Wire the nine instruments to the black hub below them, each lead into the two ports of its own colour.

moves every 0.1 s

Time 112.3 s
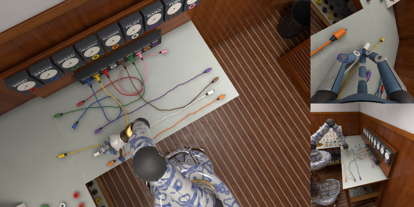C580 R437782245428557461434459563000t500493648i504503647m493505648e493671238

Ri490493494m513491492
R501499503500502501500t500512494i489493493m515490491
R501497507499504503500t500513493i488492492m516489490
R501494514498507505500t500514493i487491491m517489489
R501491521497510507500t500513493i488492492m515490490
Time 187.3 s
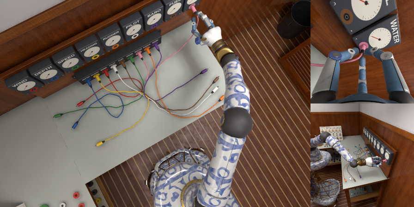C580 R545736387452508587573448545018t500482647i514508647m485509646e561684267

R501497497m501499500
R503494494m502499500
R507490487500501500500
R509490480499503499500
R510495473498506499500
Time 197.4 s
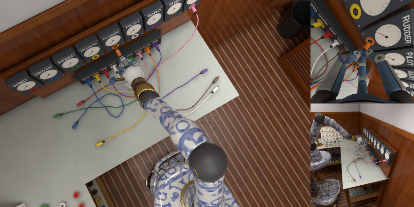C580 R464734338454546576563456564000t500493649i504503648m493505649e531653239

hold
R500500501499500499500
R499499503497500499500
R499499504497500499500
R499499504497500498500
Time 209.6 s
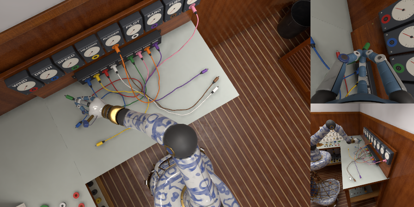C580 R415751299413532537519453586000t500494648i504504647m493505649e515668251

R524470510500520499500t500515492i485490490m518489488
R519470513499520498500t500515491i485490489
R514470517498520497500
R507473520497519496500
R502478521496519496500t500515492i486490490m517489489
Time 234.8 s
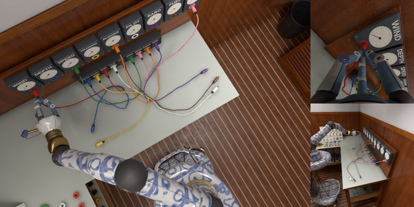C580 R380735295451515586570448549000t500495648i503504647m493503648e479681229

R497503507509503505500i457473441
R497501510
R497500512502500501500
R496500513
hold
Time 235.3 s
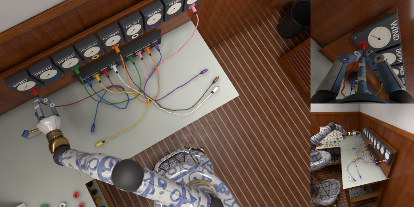C580 R379736296452509587572448545000t500495648i503504647m493503648e476685229

hold
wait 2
R499500507
R500500505
R502500503
R503500502t500541463i457473442m545475443
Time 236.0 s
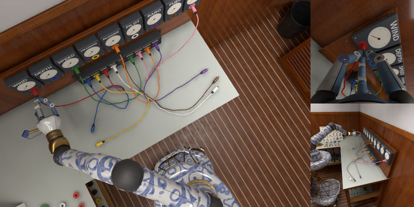C580 R379736296452508587572448545000t500495648i503503647m493503648e476685228

R502500501t500531474i465478460m537479460
Rt500508491i489492487m514492487
Rt500490498i510504498m494504498
R501500501t500488499i513506500m491507499
Rt500487501i513507502m490509501
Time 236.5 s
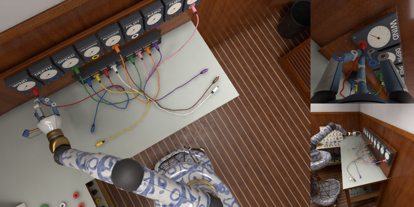C580 R380736296452508587573448545007t500487645i509505645m489505645e476685229

Rt500491501i507504502
Rt500498501m498502501
R501499500t500502500m501499500
R502497498t500503500
R503494495m501499500
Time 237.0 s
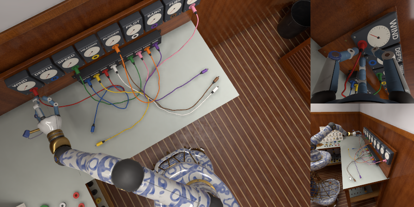C580 R380736296452508587572448545021t500481647i516509646m484510646e477684228

R506490489500499500500
R509487486500497500500
R512489485500494500500
R513494487500490501500
R513501490501485501500
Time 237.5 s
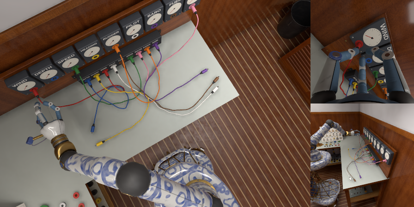C580 R384731289444507583569448551020t500482646i516509646m485509647e482675227

R513505492501482501500
R513508494501480501500
R513508494500480500500
R513508494500480500500
R513508493500479500500
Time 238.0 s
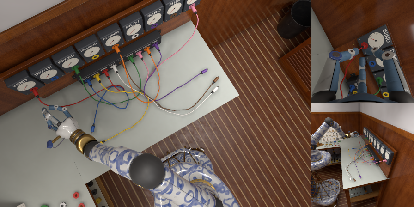C580 R390734284420506560549448570020t500482646i516509646m485509647e493669234

R512509493499479500500
R512508493499479499500
R513508493499479498500
R513508494499479498500
R513508494499479497500
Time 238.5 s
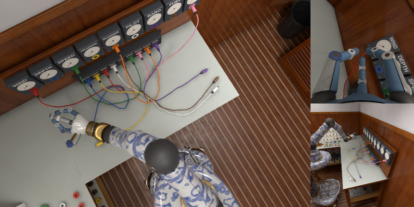C580 R396738279404508527519449583020t500482646i516509646m485509647e503668244

R512509494500480496500
R513510494500480495500
R512511495499480495500
R512512498500480494500
R511514500501480493500
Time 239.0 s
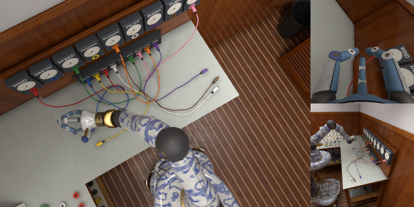C580 R403744275402516493486449585020t500482646i516509646m485509647e510671252

R512516502501480493500
R512517502501481492500
R512518501502481492500
R512519500503481491500
R513521501504482491500
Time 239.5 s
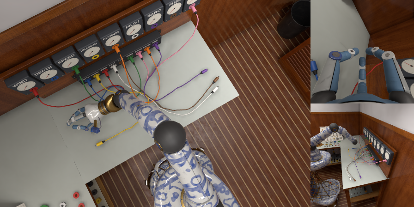C580 R409753275413530462451451572020t500482646i516509646m485509647e508679257

R515522501505483491500
R516524501505482491500
R517526503505482492500
R519529509506483492500
R520531515507484492500
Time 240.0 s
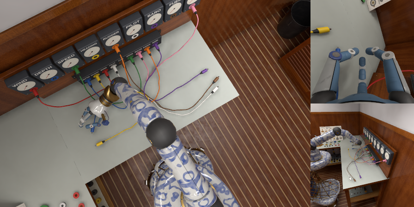C580 R419767276434546441425455549020t500482646i516509646m485509647e502691260

R520529521507485493500
R518527524505487495500
R513519520504491497500
R509513513503495498500
R504505506
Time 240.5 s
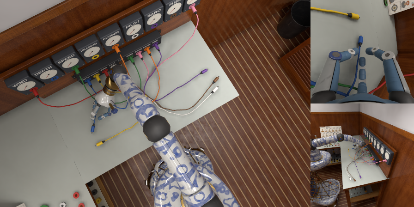C580 R427779286451557434414458529020t500482646i516509646m485509647e499709265

hold
R500500500500500500500
hold
R499500499
R495503494500502500500
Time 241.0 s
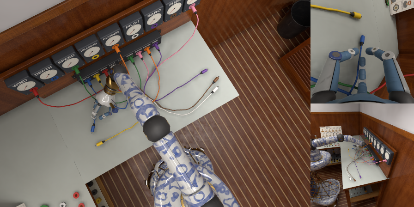C580 R428780286451557434414459528020t500482646i516509646m485509647e499710265

R491507488500503499500
R489511485500504499500
R489514487500504500500
R493513492
R497508496
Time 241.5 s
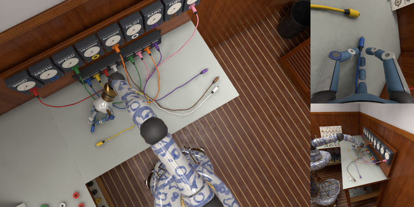C580 R423785280448557437415459533020t500482646i516509646m485509647e496707263

R500504499
hold
R500500500
Rt500502500i498499500m502498500
Rt500505500i496497500m504497500
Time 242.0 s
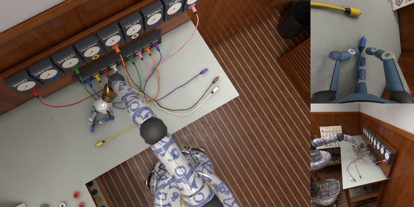C580 R423786280448557437415459533019t500483646i516509647m485509647e496708262

hold
Rt500505500i496497500m504498500
Rt500505500i496498500m505498500
Rt500505500i495498500m504498500
Rt500505500i495498500m505497500
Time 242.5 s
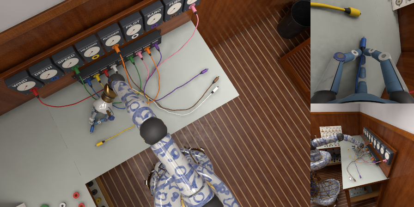C580 R423786280448557437415459533005t500490647i510506647m491506647e496708262

Rt500505500i495497500m505497500
Rt500506499i499499499m506496499
Rt500507499m507496499
Rt500509495i489494494m511494494
Rt500509495i488493495m511493493
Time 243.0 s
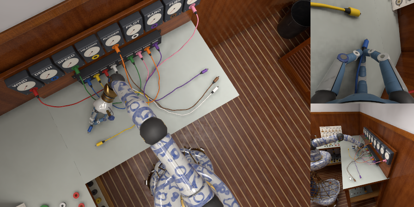C580 R423786280448557437415459533002t500492649i508505647m492505649e496708262

R500499500t500510494i488493494m513492492
R500496500t500510495i490494495m511493493
R500492500t500510495
R500487500
R500484500t500511495i489494495m512493493
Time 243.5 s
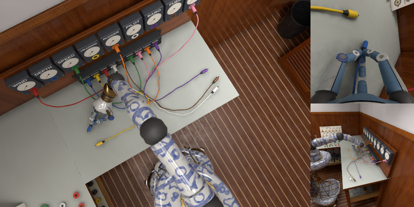C580 R423784280448557437415459533001t500491648i507504647m492504649e496706262

R500488500t500512494i488493494m513492492
Ri487493493m514492491
Rt500513493i486492492m516491490
Rt500514492i484492491m517491489
R501499500t500515492i483491490m518490488
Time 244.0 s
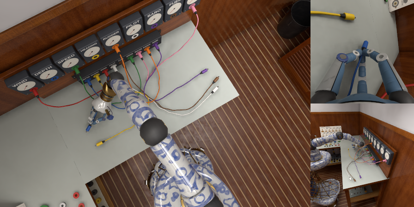C580 R422781280448558437415459533001t500491648i507504647m492504649e496704262

R501498499t500516491i482490489m519489487
R502494497499502500500m520489486
R505488493499504501500t500514492i484491491m517490489
R509478487498507502500t500510495i490495495m511494493
R513468480497510503500e521450491
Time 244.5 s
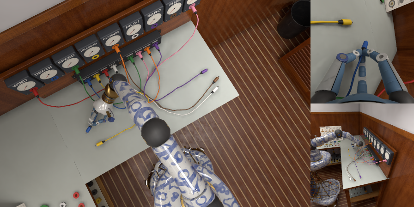C580 R424776277443556439418458539001t500491648i507504647m492504649e499694260

R517460475496512504500i489494495m512493493
R519456472496514505500t500511494i488494494m513493492
R520454471496515505500t500512494i487493493m514492491
R519454471496515505500t500513493i486493492m515491490
R519454471496516506500
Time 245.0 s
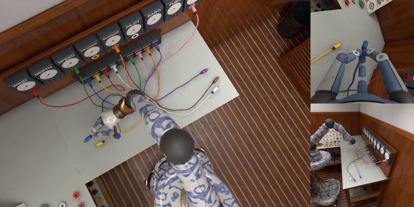C580 R433753263425547453434455561001t500491648i507503647m492504649e514665248

R518454471496517507500t500511494i488494494m513493492
R517455471496517506500t500510495i490495495m511494493
R514456474497517506500
R506457481498518506500
R497460489498518506500
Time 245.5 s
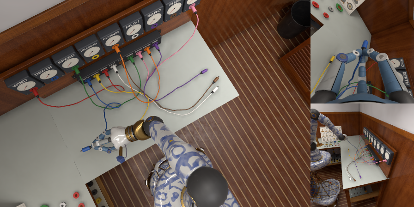C580 R439730251409536479463453580001t500491648i507503647m492504649e529645222

R486467500499518505500
R478474511499519505500
R474485520500519504500
R474496527500520503500
R476506531500520502500
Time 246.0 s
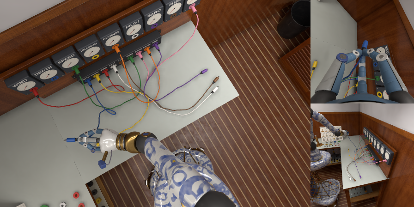C580 R429718258405529510495452588001t500491648i507503647m492504649e530642212

R478511533500520502500
R478513534501520501500
R478515534501521500500
R479515533500521499500
R480514532500521499500
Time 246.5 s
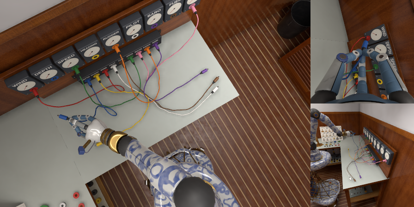C580 R418725276414528543526452584001t500491648i507503647m492504649e519647220

R479513531499521498500
R479513531499521497500i489495495m512494493
R479512530499520497500i490495495m511494493
R480512530498520497500
R481511528498521497500
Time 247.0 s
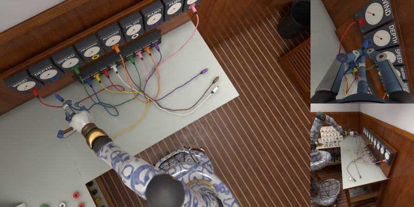C580 R409731293435533569552453571001t500491648i507503647m492504649e501655220

R483508524498520498500
R486505519498518498500
R489503516497516498500
R492502511498512498500
R494502506499508499500
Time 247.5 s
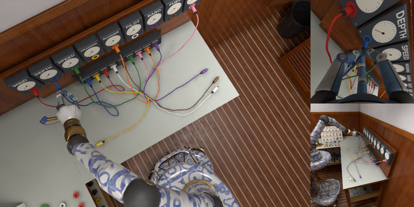C580 R403734302459539583569454556001t500491648i507503647m492504649e487664217

R498501503
hold
Rt500509496i491495496m511494494
hold
R500500500500501500500
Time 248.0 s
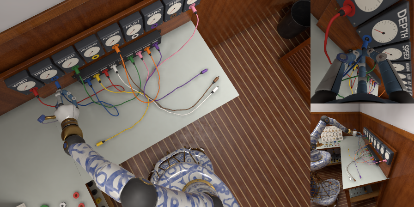C580 R402735303462539584571454554001t500491648i507503647m492504649e486666217

R500501501502501500500
R499502502503502501500
R498503502504502502500
R497502502504502503500
R498502502
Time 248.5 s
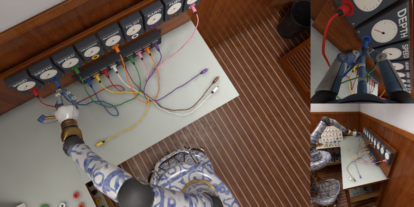C580 R401736304464534587574453549001t500491649i507503647m492504649e483668216

R499501503
R499499503
R499499503
R498499503
R498500504t500510495i490495495
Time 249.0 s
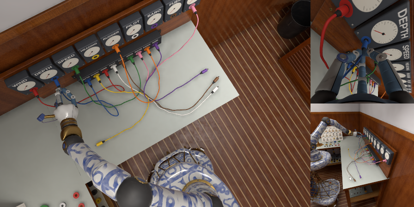C580 R401736305464533587574454549001t500491649i507503647m492504649e483669217

hold
Rt500511494i489494494m512493492
Rt500512494i487494494m514493492
Rt500513493i486493492m515492490
R500500502501500500500t500518490i481490487m521488485
R501501503506498503500t500524485i473485480m528484478
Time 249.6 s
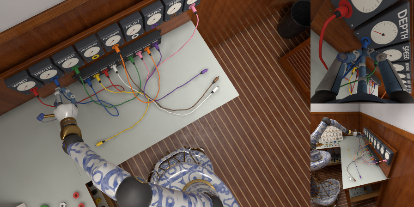C580 R401736306463532587574453548001t500492648i507504647m492504648e482670217

R501503503512495507500t500524485i472485479m529484477
R500504504515493509500t500525484i472484478m530483476e490511499
R498503505514493509500i471484477m530483475
R497502507509495506500t500526483i470483476m531482474
R497502509t500527482i469483475m532482472
